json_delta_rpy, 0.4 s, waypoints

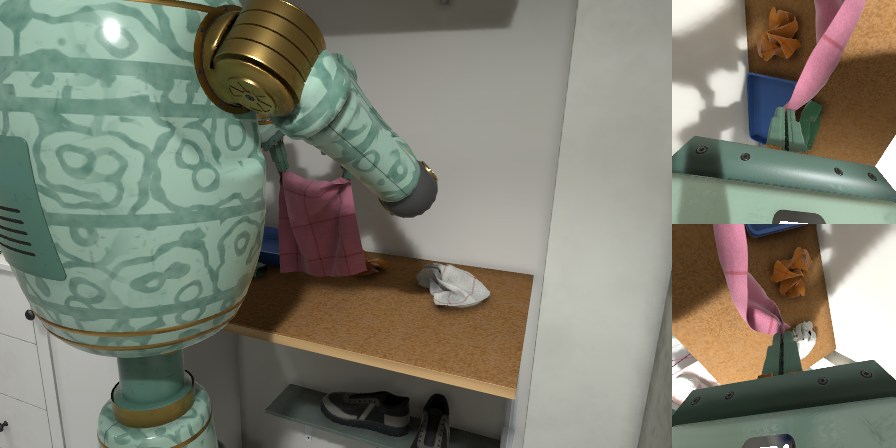R 466 -49 285, 42 9 -90, 90 9 43, 2. L 447 130 286, 44 8 -89, -89 -5 -45, 2. Base. Camera -384 -652 440, 77 58 -25, 60 -80 1

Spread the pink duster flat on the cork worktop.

{"right": {"position": {"x": 15.5, "y": 11.4, "z": 16.5}, "rotation": {"roll": -1.8, "pitch": -2.6, "yaw": 4.9}, "grip": 0.04}, "left": {"position": {"x": -2.9, "y": 13.2, "z": 15.8}, "rotation": {"roll": -2.7, "pitch": -1.5, "yaw": 6.5}, "grip": 0.03}, "base": {"forward": 0.0, "left": 0.1, "turn_left": 0.0}}
